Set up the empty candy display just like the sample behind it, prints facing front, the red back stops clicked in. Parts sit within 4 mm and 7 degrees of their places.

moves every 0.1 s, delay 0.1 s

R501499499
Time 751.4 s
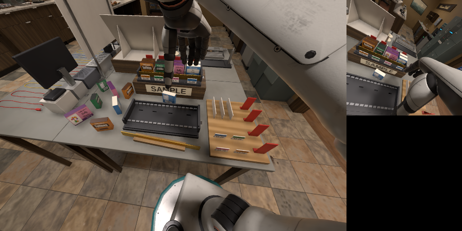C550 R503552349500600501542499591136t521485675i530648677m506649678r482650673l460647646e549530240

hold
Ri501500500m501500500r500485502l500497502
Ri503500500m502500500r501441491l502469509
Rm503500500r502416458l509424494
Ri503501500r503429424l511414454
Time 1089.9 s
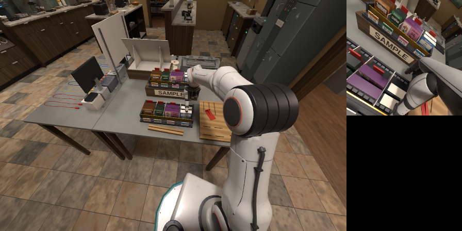C550 R524651406497597477512523597095t522486676i525643678m508562611r486557594l470555584e539544292

hold
hold
R501499498500501500500t500502501i500499500
R507500496501505501500t500513502i500494502
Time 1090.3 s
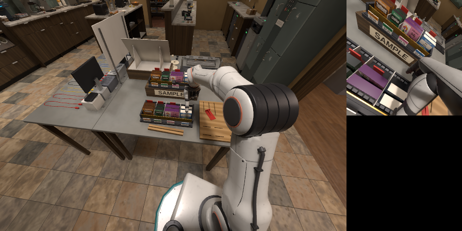C550 R524651406497597477512523597099t522484675i522647677m509562606r486557594l470555584e539544292

R515500494502509501500t500518502i500489502
R526501490503515502500i500490500
R535503487505521502500t499509499i499490499
R544505483506527501500t499510499i499491499
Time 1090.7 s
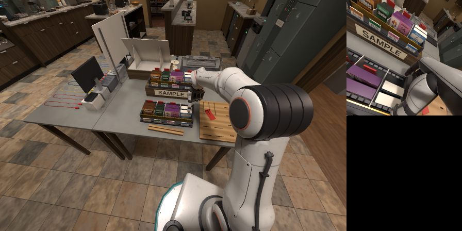C550 R534652403490598483532519593074t522503677i522633678m509562606r486557594l470555584e542540287

R550506480507531501500t500512500i500489500
R551507480507532500500t500513500i500487500
R549508481507531498500t500511498i500487500
R548510481507531497500t500510495i500488495
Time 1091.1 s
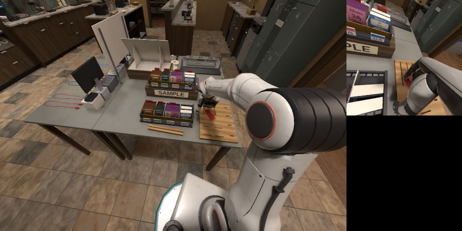C550 R555656396484599501571511570051t521518676i521618678m509562606r486557594l470555584e545537280

R546513481506530496500t500509488i500488486
R540516483505526496500t501509484i502488480
R531519487504520496500t501504489i501495489
R520519491502513497500t501504490i501497492
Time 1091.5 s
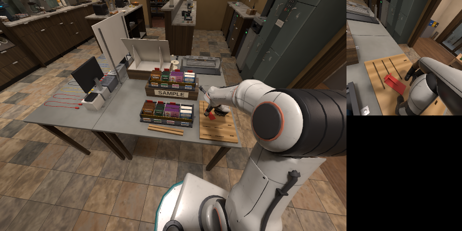C550 R572663390489598514592504539031t522529660i523602659m509562606r486557594l470555584e547537281

R511516496501507498500t501503496i500498497
R505510498
R501504498t502501498
Rt501501499
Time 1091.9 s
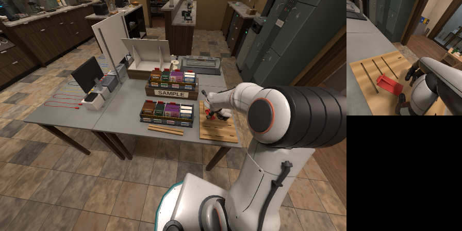C550 R575668389492598516594503533028t523532656i523600657m509562606r486557594l470555584e547539284

Rt500500499
hold
R500504501500501499500
R499511503
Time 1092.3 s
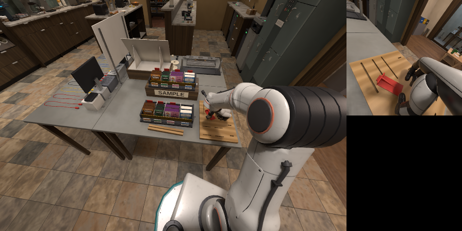C550 R575668389493598516595502533028t524532655i523600657m509562606r486557594l470555584e547539285

R498514504
R498512503
R499507502
R500502500500500500500
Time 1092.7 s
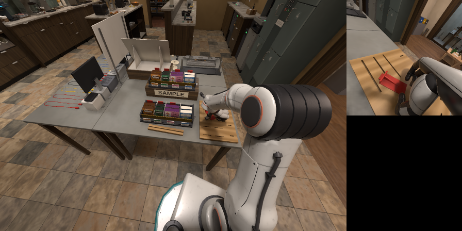C550 R574674391493599515595502532028t524532655i523600657m509562606r486557594l470555584e546541289

hold
hold
hold
R500501499
R500503499
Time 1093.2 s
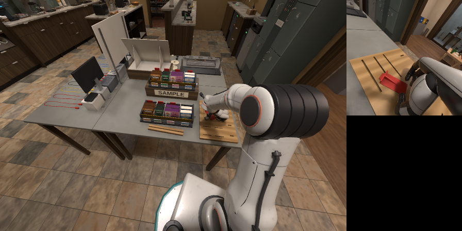C550 R574674391493599515595502532028t524532655i523600657m509562606r486557594l470555584e546542289

R500504499
R500504499
R501504499
R501504499
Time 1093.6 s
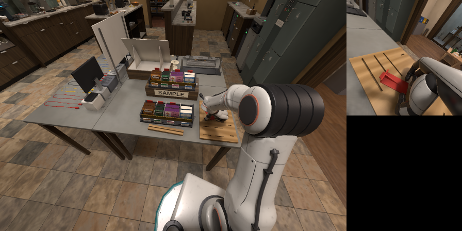C550 R574676391493599515595502532027t524532655i523600656m509562606r486557594l470555584e546542291

R500499499
Ri500501501
hold
hold
Ri500501500
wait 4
R501500499
hold
hold
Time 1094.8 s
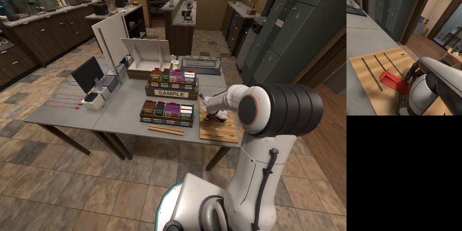C550 R574676391493599515595502532028t523532655i524600656m509562606r486557594l470555584e546542291

Rt501504500i500500501
Rt501507500i500496501
hold
Ri500495500
Rt499498500i500499500
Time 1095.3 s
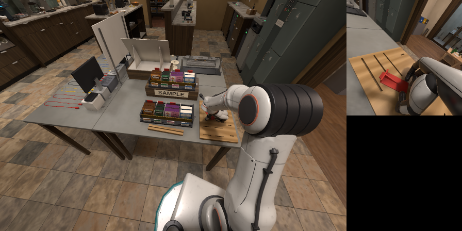C550 R574676391493599515595502532021t524538655i524597657m509562606r486557594l470555584e546542291

Rt499500499i500498499m500500498r500500499
Rt500502499i501497499m500499495r500500496l501501497
Rl501501496
Rt500503499i500496499m500500495r500500496
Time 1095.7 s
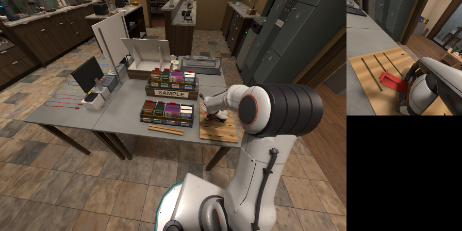C550 R574676391493599515595502532021t524537655i524596656m509562602r486557591l470556582e546542291

Ri500496499m500500495r500500496l501501496
Rr500500496
Rm500500496r500501496l500501497
Rm500501497r499501497l500501497
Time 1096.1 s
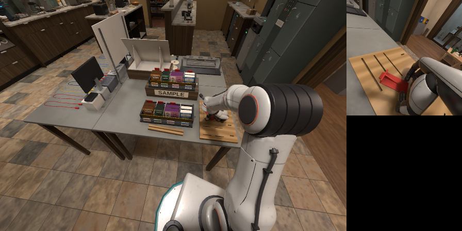C550 R574676391493599515595502532020t524537654i524596656m509562597r486557586l470557578e546542291

hold
Rm500501498r499502498
hold
hold
R500494499
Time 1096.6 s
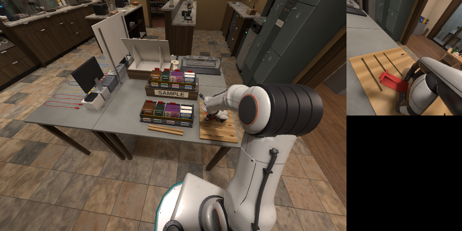C550 R574676391493599515595502532021t524537654i524596656m509563593r486559583l469558575e546542291

R500489499
R500486499t501505499m500500499
R500486499499500500500i501496499m500500498r500501498l500501498
R500485499498500499500
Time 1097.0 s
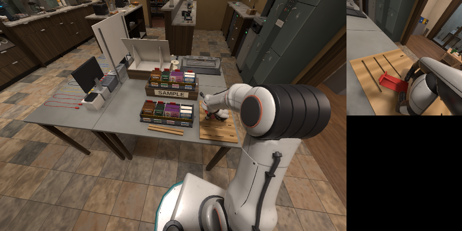C550 R574671391493599515595502532021t524537655i524596656m509563592r486560583l469558575e546541288

R500486500497500498500m500501497r500501497l500501498
R500486500497500498500
R500486500497500499500
R500486499496500499500
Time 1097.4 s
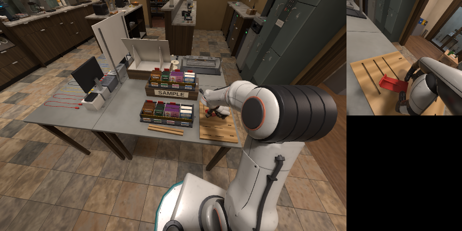C550 R574665391496599511595501532021t524537655i524596656m509564589r486560580l469559573e546540286

R500486500496500499500
R500485500497500499500
R500486500497499498500
R500486500497499498500
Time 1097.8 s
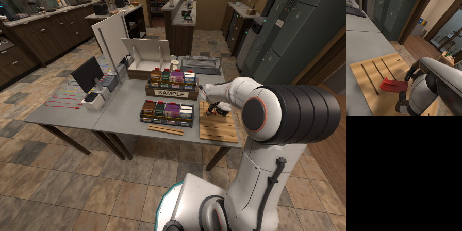C550 R574660391498600505595500532021t524537655i524596656m509564589r486560580l469559573e545539286

R500487500497500499500
R500487500497500499500
R500488499497500499500
R500492499
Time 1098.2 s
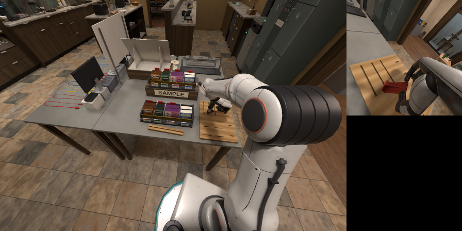C550 R574654391500600501595500532021t524537655i524596656m509564589r486560580l469559573e545539285

R500497499499500500500
hold
hold
R505497497498502499500
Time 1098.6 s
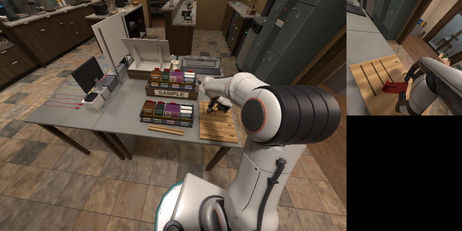C550 R574654391500600500595500532021t524537655i524596656m509564589r486560580l469559573e545539285

R509494495496504498500
R513493493494505498500
R515493492492506498500
R516493492491506498500
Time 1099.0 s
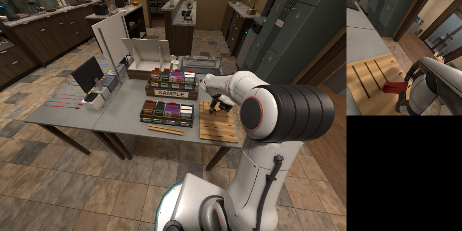C550 R579651388502600491597500525021t524537655i524596656m509564589r486560580l469559573e546541288

R516494491491506497500
R516495491491507497500
R516496491491507498500
R516496492491506498500
